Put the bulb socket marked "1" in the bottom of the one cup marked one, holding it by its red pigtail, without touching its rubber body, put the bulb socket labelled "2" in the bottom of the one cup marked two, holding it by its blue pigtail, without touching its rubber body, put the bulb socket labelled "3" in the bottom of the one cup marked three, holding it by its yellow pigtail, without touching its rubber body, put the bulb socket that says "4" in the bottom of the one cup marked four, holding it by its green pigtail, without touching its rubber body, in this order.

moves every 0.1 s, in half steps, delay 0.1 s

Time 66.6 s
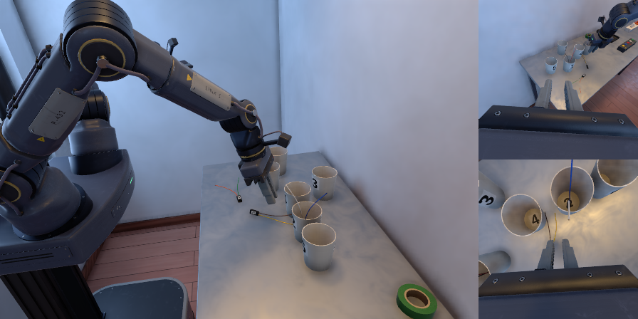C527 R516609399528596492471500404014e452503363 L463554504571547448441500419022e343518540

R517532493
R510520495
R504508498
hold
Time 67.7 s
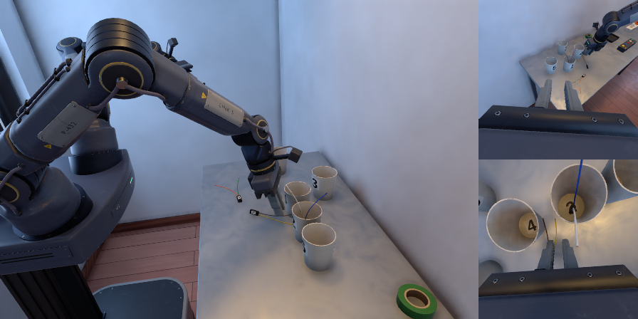C527 R520617398527596492472500404014e458511363 L462554504571547448441500419022e343518539

R508534495
R506532496
R506522496
R504514498
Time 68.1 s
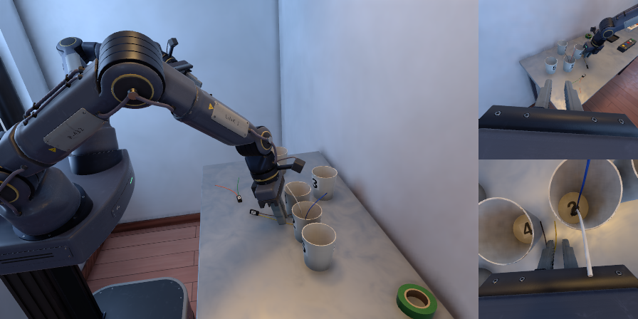C527 R522624398526596492472500404014e460516364 L463554504571547448441500419022e343518539

R502508498
hold
R498500498
hold
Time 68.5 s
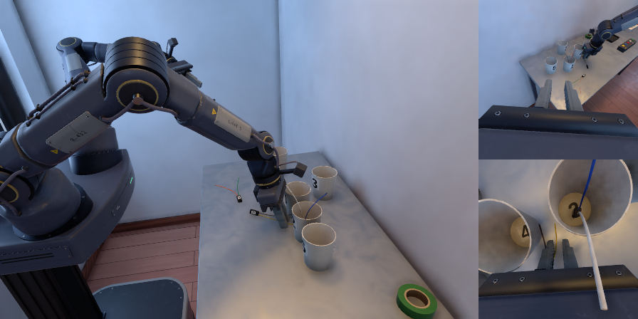C527 R523626397527596492472500404014e461518365 L462554504571547448441500419022e343518539

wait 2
R498502498
R498506498
hold
R498498498
hold
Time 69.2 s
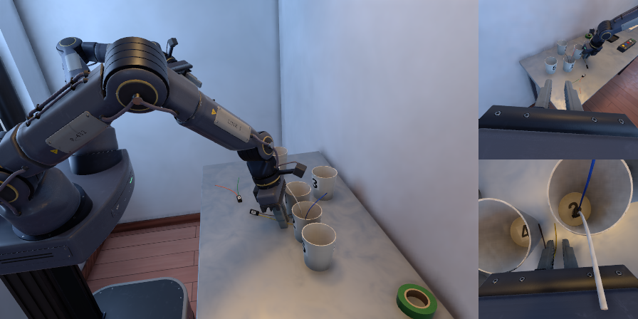C527 R523626397527596492472500404014e461518365 L462554504571547448441500419022e343518539

hold
hold
hold
hold
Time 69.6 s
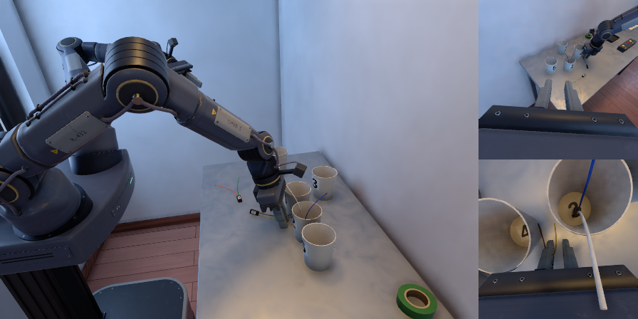C527 R523626397527596492472500404014e461518365 L462554504571547448441500419022e343518539

R500500498500500500486
hold
hold
hold
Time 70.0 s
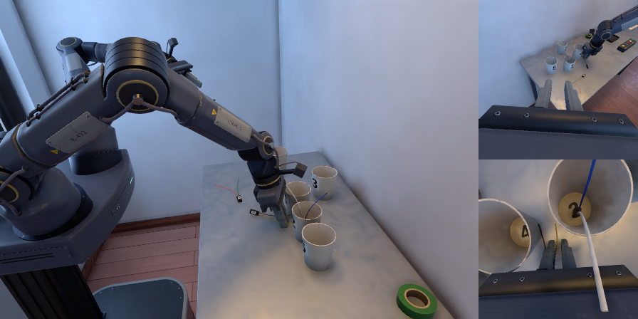C527 R523626397526596492472500404003e461518365 L462554504571547448441500419022e343518539

R498498498
R496494498
R494486500500498498500
R490476501
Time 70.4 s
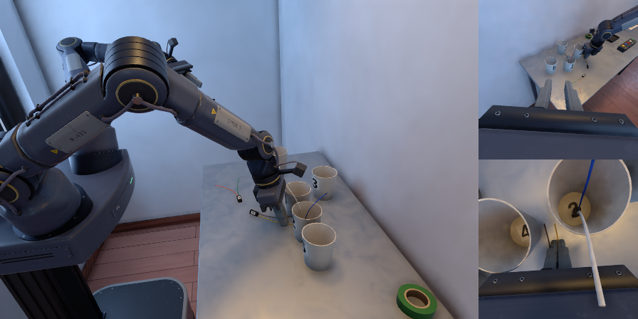C527 R522625398527596492473500404001e461516365 L463554504571547448441500419022e343518539

R486464501500498496500
R482448503499496492500
R478436504499496490500
R476426504499496488500
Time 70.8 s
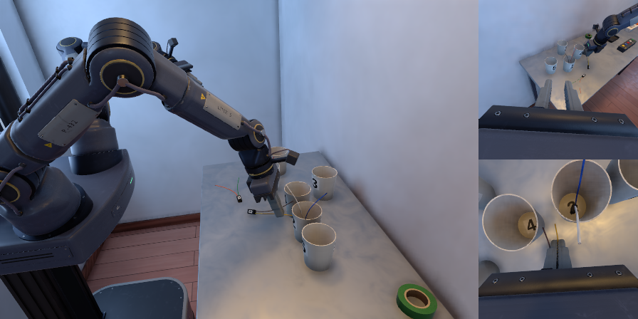C527 R519617398531595493475501403001e457511364 L463554504571547448441500419022e343518539

R476416506497494486500
R483410507497494486500
R491408511497494486500
R503410514499494486500
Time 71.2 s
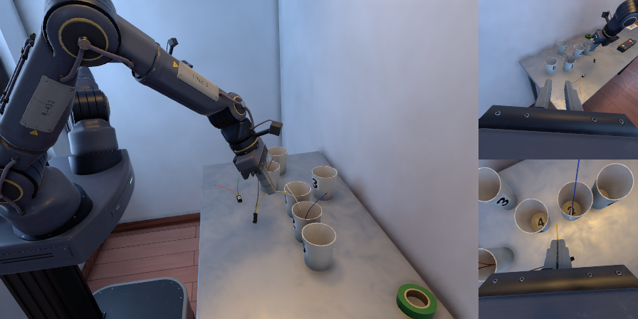C527 R515599400541591492479501402001e447498364 L462554504571547448441500419022e343519540

R516416521499494486500
R534424525497494486500
R549436530497494486500
R561454533497494486500
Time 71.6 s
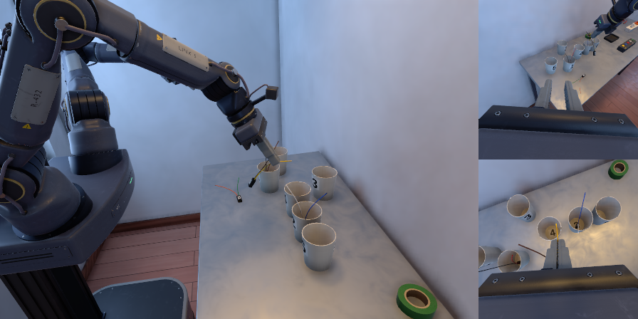C527 R521581405550586493483501401001e441491364 L462554504571547448441500419022e343518540

R571468534499494486500
R579482536499494486500
R583492535499494486500
R587498537499494484500
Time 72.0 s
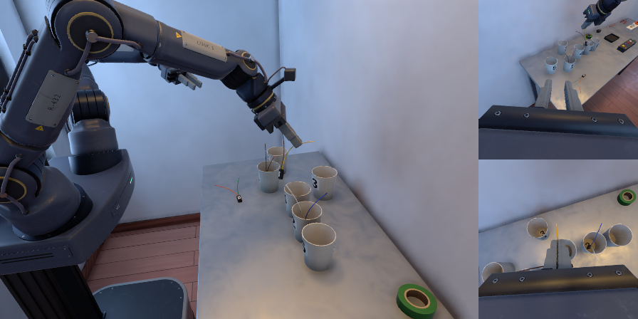C527 R537576413559581494488501401001e446496369 L462554504571547448441500419022e343518539

R589500537499494484500
R587502537497492484500
R581502533497494486500
R569500528499496488500
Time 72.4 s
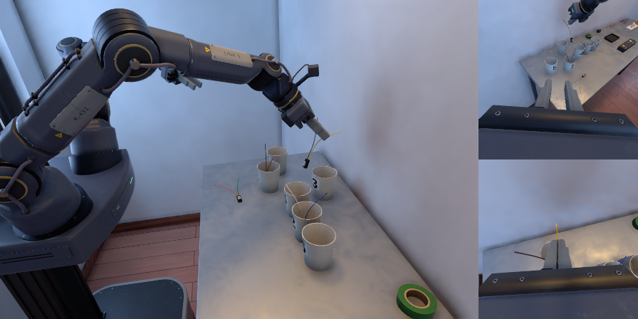C527 R558576422568574495493500400001e457511381 L463554504571547448441500419022e343518539

R554500522499496490500
R537498515499496492500
R523498508501498494500
R510498503
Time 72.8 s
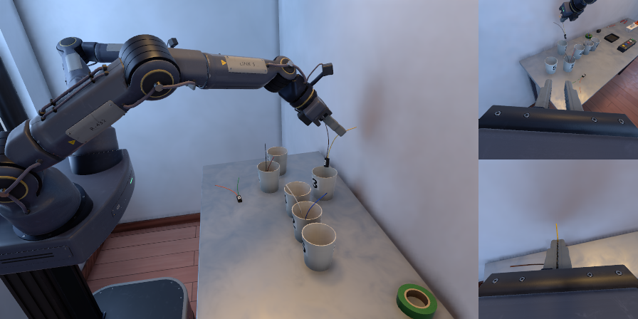C527 R567576426571570496495500400001e460518385 L463554504571547448441500419022e343518539

hold
hold
hold
hold
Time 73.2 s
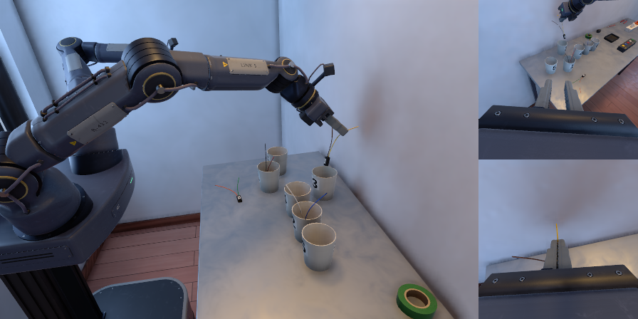C527 R568577426572570497495500400001e461519386 L462554504571547448441500419022e343518539

hold
hold
hold
hold
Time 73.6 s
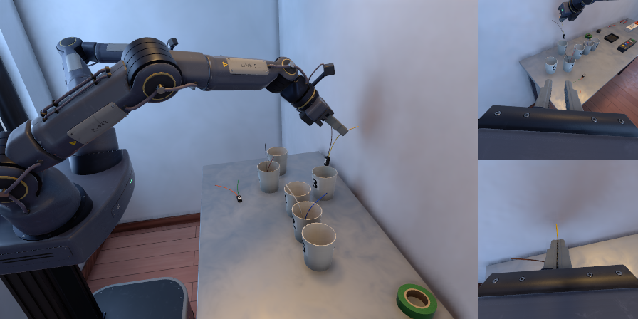C527 R568577426572570497495500400001e461519386 L462554504571547448441500419022e343518539

hold
hold
hold
R496504502
